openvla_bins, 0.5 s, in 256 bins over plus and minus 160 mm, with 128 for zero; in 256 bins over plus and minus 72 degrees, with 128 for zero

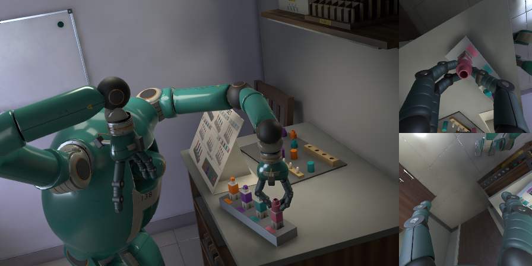R -151 130 1046, 15 92 37, 37 -40 84, 126, tips 0 -75 146, 12 74 147, -12 74 147. L 225 211 1328, 13 92 37, -96 3 27, 14, tips 0 15 143, 12 -20 146, -12 -11 144. Base. Camera 832, -14 -92 -37

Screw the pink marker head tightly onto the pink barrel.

128 128 128 128 128 128 255 128 128 128 128 128 128 128 128 128 127 128 125 129 134 131 0 128 129 129 128 128 128 128 127 129 128 128 128
